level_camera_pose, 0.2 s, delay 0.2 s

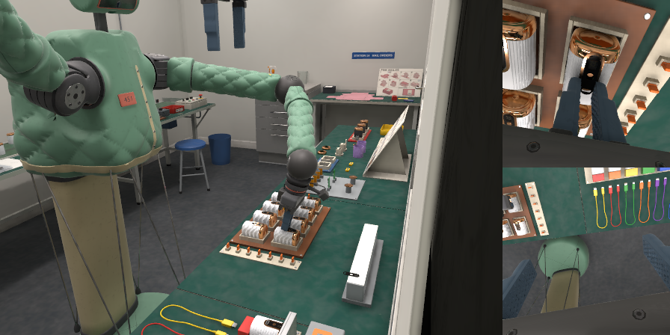R -44 9 719, 0 100 0, -33 0 -94, 110. L 90 550 1026, -21 97 9, -41 0 -91, 13. Camera 624, -1 33 94, 100 3 0
R489502430500600500467500406110 L523638507479597509459500409013

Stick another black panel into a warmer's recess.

L523638506479597509459500409023
